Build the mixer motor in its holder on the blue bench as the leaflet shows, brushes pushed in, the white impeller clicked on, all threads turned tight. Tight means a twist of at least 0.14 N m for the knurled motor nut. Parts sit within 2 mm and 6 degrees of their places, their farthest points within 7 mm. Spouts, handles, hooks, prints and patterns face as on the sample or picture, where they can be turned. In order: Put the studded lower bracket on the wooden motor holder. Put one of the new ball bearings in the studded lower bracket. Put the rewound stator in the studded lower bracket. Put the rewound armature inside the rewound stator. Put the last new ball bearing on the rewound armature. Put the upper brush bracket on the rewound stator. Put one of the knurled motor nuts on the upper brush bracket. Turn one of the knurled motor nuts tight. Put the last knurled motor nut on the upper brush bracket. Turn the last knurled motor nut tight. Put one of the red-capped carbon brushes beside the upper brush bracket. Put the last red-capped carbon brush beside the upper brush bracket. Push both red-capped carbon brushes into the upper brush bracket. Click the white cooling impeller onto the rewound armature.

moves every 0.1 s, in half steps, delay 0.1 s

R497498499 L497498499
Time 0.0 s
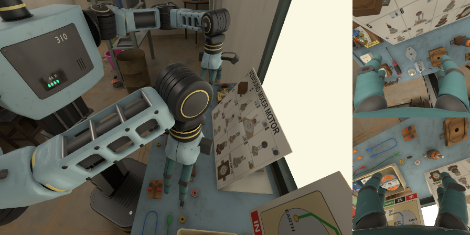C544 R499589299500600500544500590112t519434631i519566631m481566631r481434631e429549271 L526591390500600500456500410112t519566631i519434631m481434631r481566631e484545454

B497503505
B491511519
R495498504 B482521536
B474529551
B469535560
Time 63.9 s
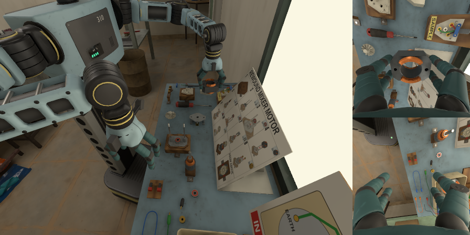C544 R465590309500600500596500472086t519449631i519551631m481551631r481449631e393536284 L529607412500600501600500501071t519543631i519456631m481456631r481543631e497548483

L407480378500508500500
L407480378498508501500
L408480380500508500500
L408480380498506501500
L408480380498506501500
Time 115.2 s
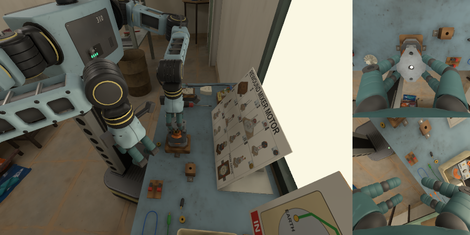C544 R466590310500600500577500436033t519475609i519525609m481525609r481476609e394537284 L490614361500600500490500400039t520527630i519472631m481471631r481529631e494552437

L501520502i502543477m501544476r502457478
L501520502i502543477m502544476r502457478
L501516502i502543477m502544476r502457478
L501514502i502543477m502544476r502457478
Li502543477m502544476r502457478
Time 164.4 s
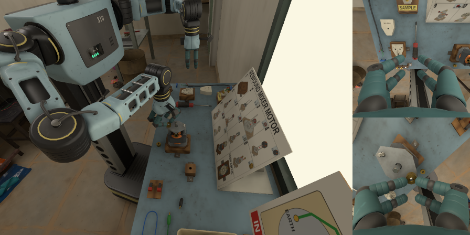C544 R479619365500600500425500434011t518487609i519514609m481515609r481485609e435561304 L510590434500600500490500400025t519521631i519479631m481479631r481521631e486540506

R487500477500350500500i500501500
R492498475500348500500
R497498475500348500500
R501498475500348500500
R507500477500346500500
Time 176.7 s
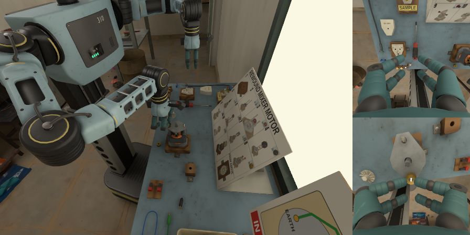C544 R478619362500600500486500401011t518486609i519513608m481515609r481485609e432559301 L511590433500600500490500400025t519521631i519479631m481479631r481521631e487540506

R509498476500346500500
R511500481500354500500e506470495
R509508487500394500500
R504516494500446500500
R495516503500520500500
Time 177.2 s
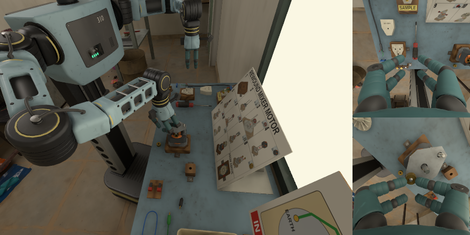C544 R479620358500600500578500437013t518486609i519514609m481515609r481485609e432554299 L511590433500600500490500400025t519521631i519479631m481479631r481521631e487540506

R488512508500582500500
R485510514500626500500
R487508519500646500500
R491506522498652501500
R496504524498654501500t500500501
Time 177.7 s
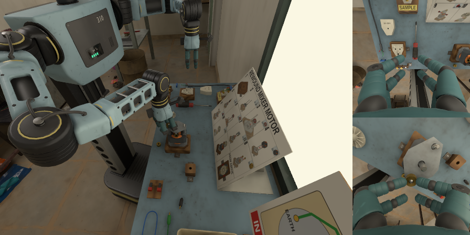C544 R478621360500600500539500408014t518485609i519515609m481515609r481485609e432557299 L510590433500600500490500400025t519521631i519479631m481479631r481521631e487540506

R500504524500656500500i500498500
R505502524500656500500
R510502522500656500500t500501500
R513500518500648500500
R510500513500610500500t500502499i500497499
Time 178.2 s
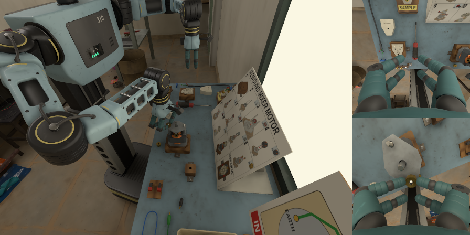C544 R478622364500600500440500420015t518484610i519516610m481515609r481485609e433563303 L510590433500600500490500400025t519521631i519479631m481479631r481521631e487540506

hold
R502500504500528500500
Rt501502499
R498500501i500496498
hold
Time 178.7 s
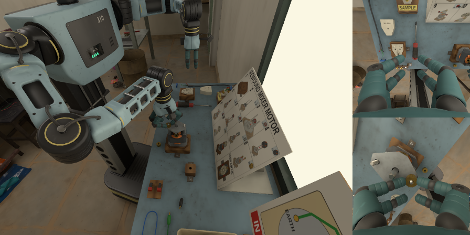C544 R480622366500600500410500457015t518485610i519516610m481515609r481485609e434565305 L511590433500600500490500400025t519521631i519479631m481479631r481521631e487540506

Rt500502499
hold
R498496501i500495498
R498486501
R495482498500480500500t500503499
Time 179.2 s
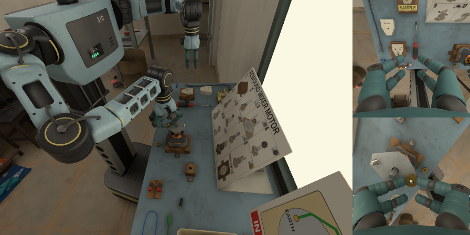C544 R480622366500600500410500457014t519485610i519516610m481515609r481485609e434566305 L511590433500600500490500400025t519521631i519479631m481479631r481521631e487540506

R488484494500436500500
R484490490500394500500i500495497
R483496484500366500500t500500499i500498498
R485498478500352500500t500498500i500499499
R491498476500348500500i500500499
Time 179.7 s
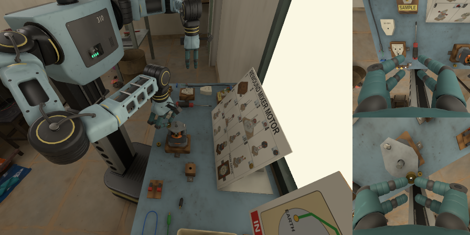C544 R478619364500600500446500416009t519487608i519513608m481515609r481485609e433562303 L510590434500600500490500400025t519521631i519479631m481479631r481521631e486540506

R494500474500348500500i500502500
R500498476500348500500i500502501
R504500476500346500500i500502501
R509500478500346500500
R511504481500368500500
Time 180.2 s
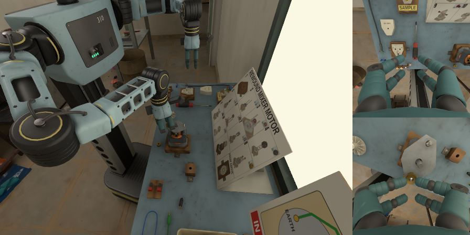C544 R478620360500600500545500411012t519486609i519514609m481515609r481485609e432557299 L510590433500600500490500400025t519521631i519479631m481479631r481521631e487540506

R507512488501412502500
R501516497500476500500
R491514504500546500500
R485512511500602500500
R485508516500634500500t500499502
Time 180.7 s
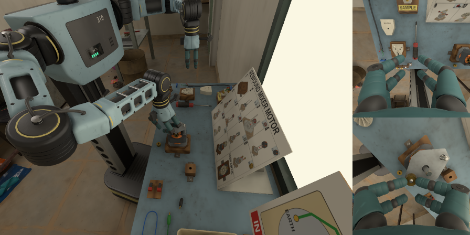C544 R479621359500600500565500424013t519486608i519515609m481515609r481485609e431556299 L510590434500600500490500400025t519521631i519479631m481479631r481521631e487540506

R488506521500648500500
R493506523498654501500t500500502i500499501
R499504525500656500500
R503502525500656500500
R507500523500656500500i500498500
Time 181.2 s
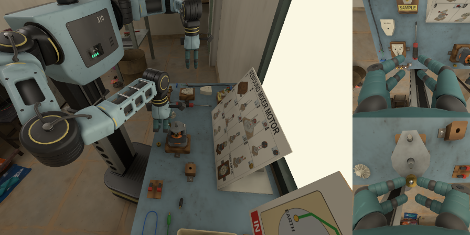C544 R478622363500600500480500402015t519484610i519516610m481515609r481485609e432561301 L511590433500600500490500400025t519521631i519479631m481479631r481521631e487540506

R511502519500656500500
R511502515500634500500t499502499i500497499
R509502509500590500500
R503500505500548500500
Ri500496498
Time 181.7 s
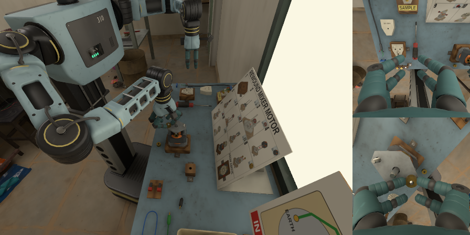C544 R480622366500600500412500452015t518484610i519516610m481515609r481485609e433566305 L511590433500600500490500400025t519521631i519479631m481479631r481521631e487540506

R497500504t500502499
hold
Rt500503498
R497494504i500495497
R497482504
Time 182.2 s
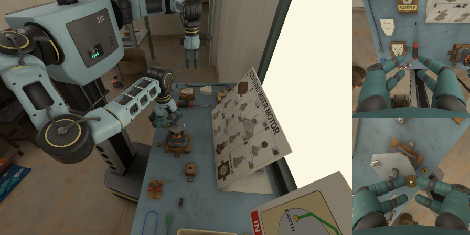C544 R480622366500600500410500457015t518485610i519516610m481515609r481485609e433567306 L511590433500600500490500400025t519521631i519479631m481479631r481521631e486540506

R496468502500490500500
R493454499500468500500t500503498
R490448494500442500500
R489448490500418500500t500499500i500501500
R489456490500416500500t500498501i500503501
